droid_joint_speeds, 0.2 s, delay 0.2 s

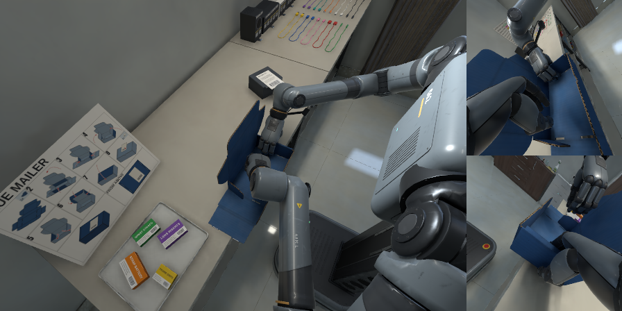R joints 15 43 -38 114 70 -68 -47, 432 -91 817, 0 1 -100, -2 100 1, 4, tips 17 40 122, 25 60 122, 6 61 123, -14 61 121. L joints 8 62 -45 140 33 -51 -1, 411 94 905, 24 3 -97, -39 92 -7, 21, tips 17 -28 124, 25 -65 125, 6 -65 125, -14 -66 121. Torso joints 695. Base. Camera 271 418 1565, 31 -45 -84, -85 -52 -4

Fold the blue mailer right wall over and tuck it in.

[0.00, 0.00, 0.00, 0.00, 0.00, 0.00, 0.00, 1.00, 0.000, 0.000, 0.000, 0.000, 0.000, 0.000, 0.000, 0.000, 0.000, 0.000, 0.000, 0.000, -0.03, -0.48, -0.12, -0.01, -0.55, -0.49, 0.69, 0.78, 0.000, 0.000, 0.000, 0.000, 0.000, 0.000, 0.000, 0.000, 0.000, 0.000, 0.000, 0.000, 0.000, 0.000, 0.000, 0.00]
